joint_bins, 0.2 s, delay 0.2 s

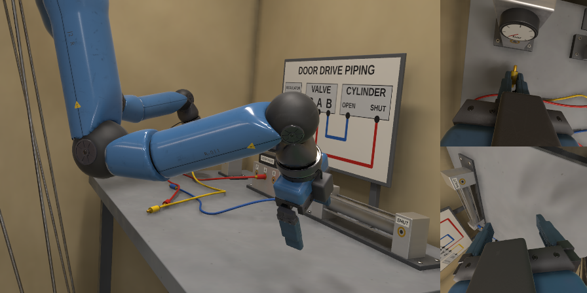R joints 45 6 105 38 -102 29, 457 -406 108, 48 37 -79, -73 -33 -60, 94. L joints 27 27 72 13 -77 -30, 637 450 70, 44 -2 -90, -5 -100 0, 13. Torso joints 780. Base. Camera -22 -1037 321, 43 90 -13, 90 -42 7

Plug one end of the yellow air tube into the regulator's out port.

128 128 128 128 128 128 255 128 130 125 129 129 128 1 128 128 128 128
